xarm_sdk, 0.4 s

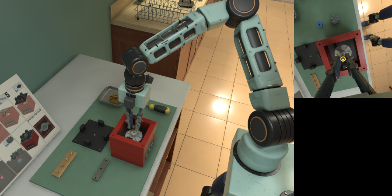R 464 7 165, 0 0 -100, -100 0 0, 17. Base. Camera 223 575 855, 24 -70 -67, -93 -36 5
arm.set_servo_cartesian([464.3, 7.0, 165.3, -179.9, 0.2, -89.7])
arm.set_gripper_position(103)
base.move(0.0, 0.0, 0.0)

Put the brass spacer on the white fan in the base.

arm.set_servo_cartesian([463.8, 6.8, 154.6, -180.0, 0.2, -89.5])
arm.set_gripper_position(0)
